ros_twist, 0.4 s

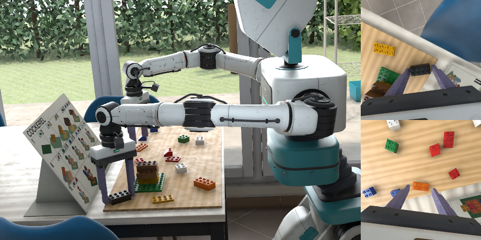R 577 -337 56, 0 0 -100, 46 89 0, 76. L 614 99 25, 0 1 -100, 86 50 0, 75. Base. Camera 387 1606 733, 1 -95 -30, -100 1 -7

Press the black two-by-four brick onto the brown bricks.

right_twist: {linear: {x: 0.000, y: 0.000, z: 0.000}, angular: {x: 0.00, y: 0.00, z: 0.00}}
right_gripper: {position: 0.076}
left_twist: {linear: {x: 0.000, y: 0.000, z: 0.000}, angular: {x: -0.02, y: 0.01, z: 0.00}}
left_gripper: {position: 0.035}
cmd_vel: {linear: {x: 0.000, y: 0.000}, angular: {z: 0.000}}
